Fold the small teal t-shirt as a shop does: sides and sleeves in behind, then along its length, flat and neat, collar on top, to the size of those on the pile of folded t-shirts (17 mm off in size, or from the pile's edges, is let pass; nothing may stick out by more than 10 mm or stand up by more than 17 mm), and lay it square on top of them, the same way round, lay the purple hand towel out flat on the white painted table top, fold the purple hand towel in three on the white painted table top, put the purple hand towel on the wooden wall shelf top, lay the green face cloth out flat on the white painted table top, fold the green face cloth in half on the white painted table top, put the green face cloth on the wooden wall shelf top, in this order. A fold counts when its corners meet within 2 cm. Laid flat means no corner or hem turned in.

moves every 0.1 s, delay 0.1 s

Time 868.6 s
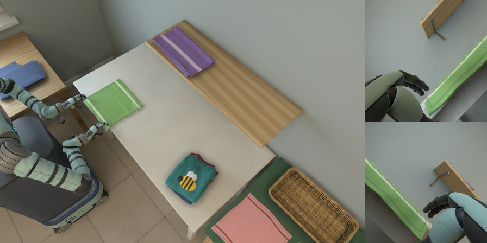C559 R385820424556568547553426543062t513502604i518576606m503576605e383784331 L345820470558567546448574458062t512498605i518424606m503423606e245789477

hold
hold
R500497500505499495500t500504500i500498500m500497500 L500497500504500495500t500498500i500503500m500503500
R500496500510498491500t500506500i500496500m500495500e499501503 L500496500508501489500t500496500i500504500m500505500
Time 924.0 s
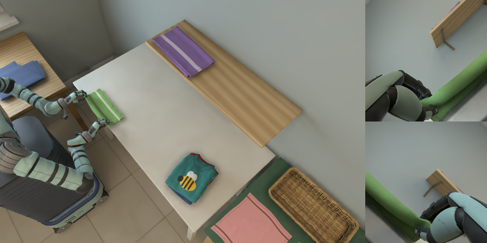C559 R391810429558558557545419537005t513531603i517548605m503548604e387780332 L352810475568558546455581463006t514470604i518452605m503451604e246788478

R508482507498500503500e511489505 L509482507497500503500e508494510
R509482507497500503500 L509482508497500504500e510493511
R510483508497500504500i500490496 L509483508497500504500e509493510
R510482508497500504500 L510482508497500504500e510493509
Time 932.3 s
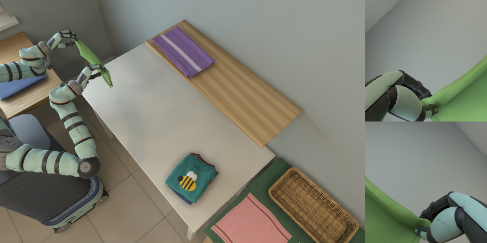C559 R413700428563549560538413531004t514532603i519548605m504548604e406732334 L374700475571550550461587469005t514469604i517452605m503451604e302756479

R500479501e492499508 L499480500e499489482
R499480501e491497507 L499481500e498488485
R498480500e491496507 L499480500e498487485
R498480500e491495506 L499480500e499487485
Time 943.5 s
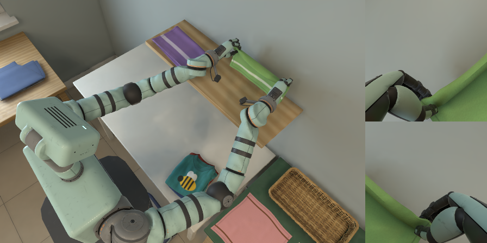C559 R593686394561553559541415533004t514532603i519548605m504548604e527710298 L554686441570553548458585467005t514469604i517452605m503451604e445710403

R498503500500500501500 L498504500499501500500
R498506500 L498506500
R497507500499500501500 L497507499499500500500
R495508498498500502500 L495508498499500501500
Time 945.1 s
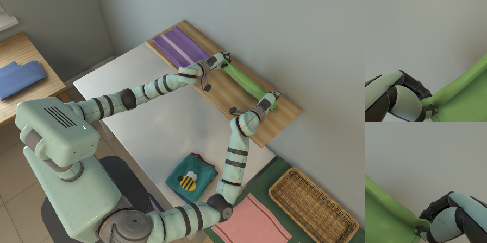C559 R583699387554565553551424541004t514532604i518548605m504548604e527719290 L544699434563565542449576459005t514469604i517452605m503451604e438722404

R495501496 L495501496
L497500498
R498499499
hold
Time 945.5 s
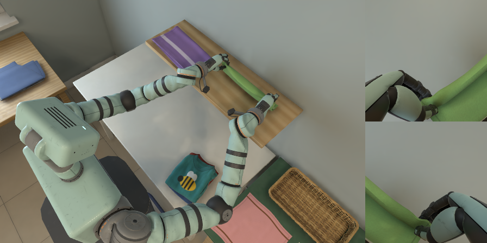C559 R582699386553567552552426542004t514532604i518548605m504548604e527720289 L543699433563566541448575458005t513469604i517453605m503452604e438723404

hold
R497500498499500501500 L496500498500500501500
R495502497 L494502496499500501500
R493504495499499501500 L493503495499500501500
R491505494499499501500 L492505494499500502500
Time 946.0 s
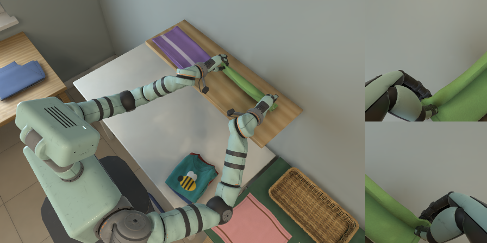C559 R581701385553568552553427543004t514531604i518548605m504548604e527721288 L542701432562567541448574457005t513469604i517453605m503452604e437725403

R491506493498500502500 L491507493498500503500
R491507493498500502500 L490507492498500503500
R491507493498500502500 L490507493498500503500
R491508493497500503500 L491508493497500503500
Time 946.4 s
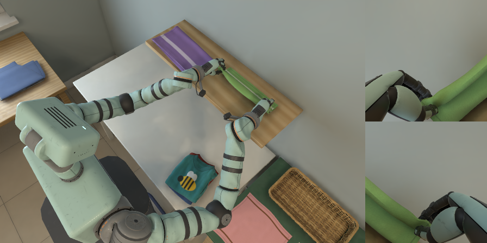C559 R577704383550570550555429545004t514531604i518547605m504548604e526724286 L538704429559571539445571456005t513469604i517453605m503452604e435729402

R491508493497500504500 L491508493497500503500
R490507494497500504500e501502495 L491508494497500503500
R491508494497500503500 L491508494497500504500e497504500
R492508494497500503500 L491508494497500504500e497503500
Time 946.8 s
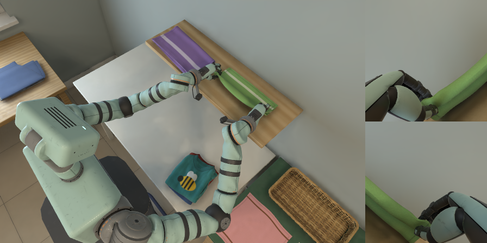C559 R574709380547575547558434548004t514531604i518547605m504548604e526726283 L535709426556575536442566453005t513469604i517453605m503452603e434732401

R492508494497500504500 L492508494498500503500e496503501
R492508494497500503500 L492508494498500503500e496502503
R493506495498500502500 L493506496498500503500e496500504
R495503497499500502500 L495503497e497498504
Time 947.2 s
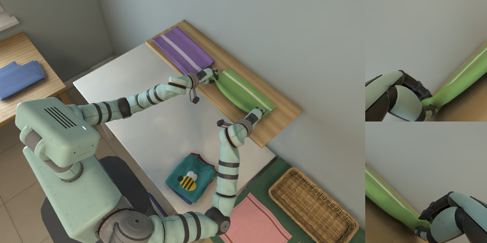C559 R571713377543579544561439550004t514531604i518547605m504548604e525728281 L532713424552579533439561450005t513470604i517453605m503452603e432733402

L497501499499500501500e499498503
R498499499
hold
hold
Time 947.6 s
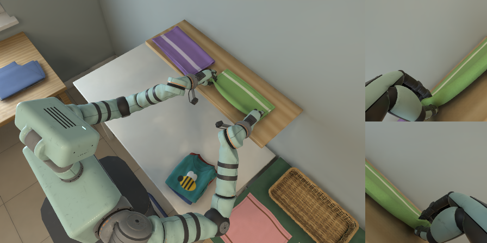C559 R570714376542580543562440550004t514531604i518547605m504548604e525728281 L531714424551580532438560450005t513470604i517453605m503452603e431733402

Ri499491497m500497499 L498498499
R498497499t500506498i499498499m500503501 L498497498t500493498i500502499m500497501
R497496499t499490501i499512501m500514502 L498497498t499509500i500488501m500487502
R497496499t499479501i499521501m500520501 L497497498t499520501i500479501m500484502
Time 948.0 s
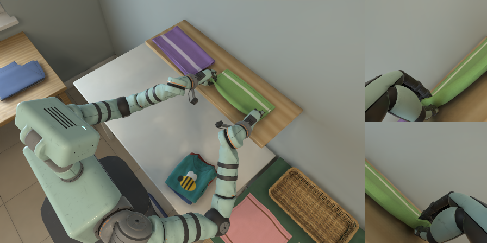C559 R570714376542580543562440550009t513530604i518550605m504552605e525728281 L531714423551580532438560450010t513471604i517450605m503448604e432733402

R497497499t500478500i500521500m500518500 L497497499t499522500i500479500m500483501
R497497498 L498497499t500515500i500487499m500489500
Ri500505500 L498497499
R498498499i500501500 L498497498t500506500i500499500
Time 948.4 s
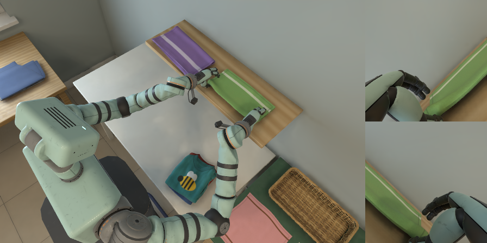C559 R569713376542580543562440550046t513512604i518570605m504570605e525728281 L530713423551580532438560450045t513488604i517430605m503431605e432733402

R498497499t499495500 L497497498t500506500
R498497499 Lt500505500
R497497498 L497498499t500504500
hold
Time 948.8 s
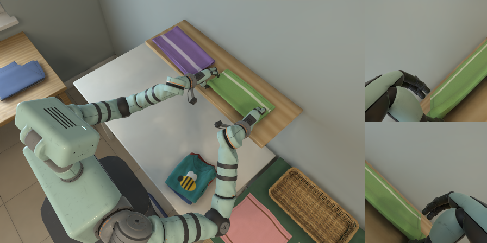C559 R569712375542580543562440550049t513508604i518570605m504570605e525728281 L530712422551580532438560450049t513491604i517430606m503431605e432733402

R497497499 L497497498
R497497499
Rt500501501 Lt500501500
Rt500502500 Lt500499500
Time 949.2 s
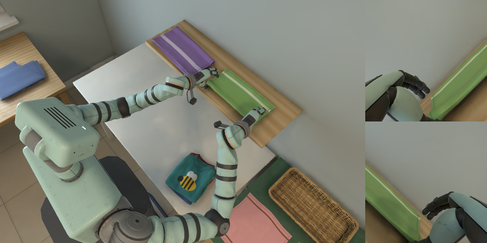C559 R568712375542580543562440550049t513509604i518570605m504570605e525728281 L529712422551580532438560450050t513493604i517430606m503431605e432733402

Lt500498500
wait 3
R495498496t500494500i500505500m500505500 L495498497t500505500i500494500m500494500
R492498493t500493500i500507500m500507500 L491497494500500499500t500506500i500493500m500493500
R488497491 L488497491
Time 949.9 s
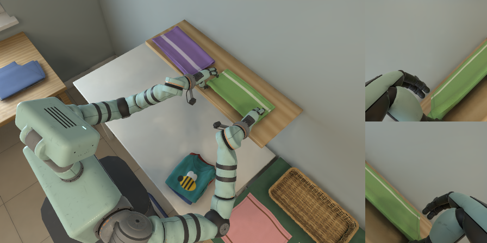C559 R567712374542580543562440551056t513506604i518574606m504574605e525729280 L528712421551580532438560450056t513494605i517426606m503426605e431735401

R485496489 L485496489t500504500
R483495487t500497500 L483495488
R483494487 L483494487t500501500e495503502
R484491488 L484492488e495498508
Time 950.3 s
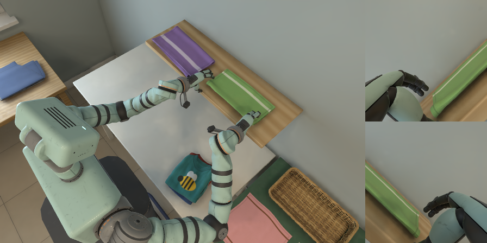C559 R560710368542580543562440550063t512502604i518577605m504577605e524732277 L521710415552579532438561450062t513498605i517423606m503424605e429738400

R485489489 L485489489499500501500e500497503
R486486490499500501500 L486486490e504498497
R486484490t500501500 L486484490e506498496
R486483490499500501500 L487484489499500501500e506495500
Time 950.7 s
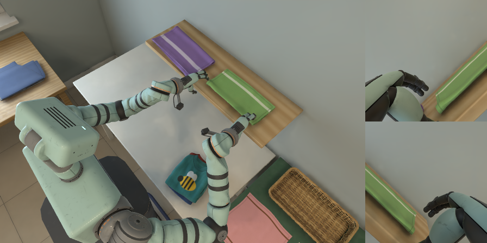C559 R554705364541580543562441551063t512501604i518577605m504577605e524732276 L515705411551580531438560449062t513498604i517423606m503424605e429737400

R487483490 L488484490e506491504
R488483491499501501500 L488483491499499502500e507491502
R488483492498501501500 L488483491e508490501
R489483492498500501500 L489482492499500501500e507489503
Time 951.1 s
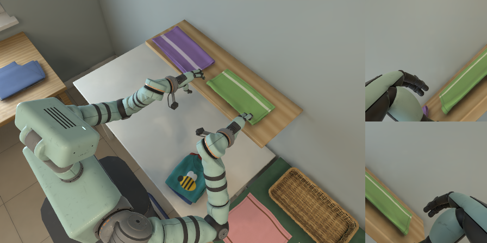C559 R549698360541582541564442551062t512502604i518577605m504577605e525730279 L511698406549581531437558448062t513498604i517423606m503424605e432734401

R490483493 L489483493e508490501
R491485495 L491486494500500501500e507492500
R494489496499500501500 L494490496e505493501
L497494498e502495502
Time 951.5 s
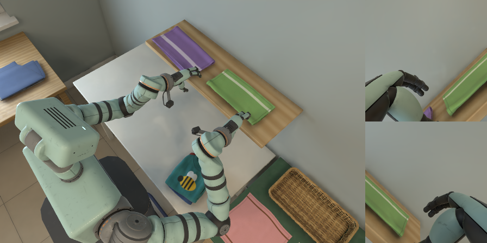C559 R546692357539583540564444552062t512502604i518577605m504577605e526727282 L507693404548582530436557448062t513498604i517423606m503424605e435730401

R498498499500500500500 L498497499e500498501
Le500499501
hold
hold
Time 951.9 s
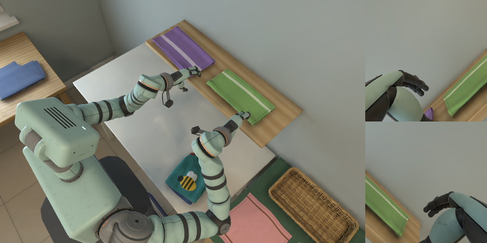C559 R546692357539583540564444552062t512502604i518577605m504577605e526727282 L507692404548582530436557448062t513498604i517423606m503424605e435730402

hold
hold
hold
hold
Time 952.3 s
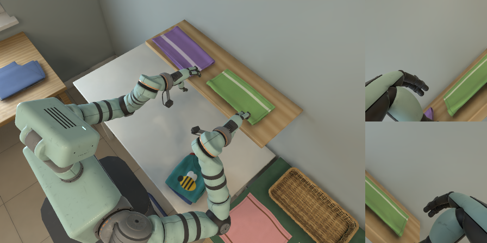C559 R546692357539583540564444552062t512502604i518577605m504577605e526727282 L507692404548582530436557448062t513498604i517423606m503424605e435730402

hold
hold
hold
hold
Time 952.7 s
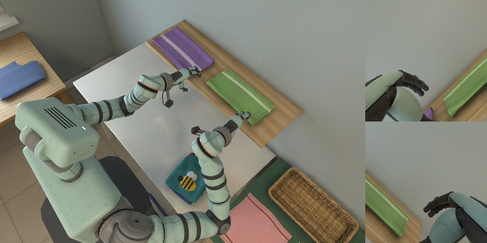C559 R546692357539583540564444552062t512502604i518577605m504577605e526727282 L507692404548582530436557448062t513498604i517423606m503424605e435730402

done
